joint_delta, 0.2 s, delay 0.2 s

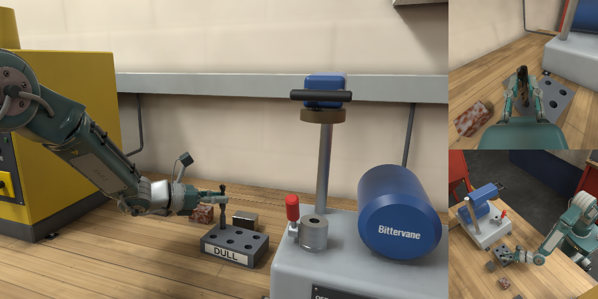R joints -9 36 104 62 -56 145, 671 -50 998, 76 -63 -18, -64 -77 -1, 15. Camera 76 -423 1315, 82 50 -27, 52 -85 -1

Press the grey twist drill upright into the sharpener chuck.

R502441484556527413485
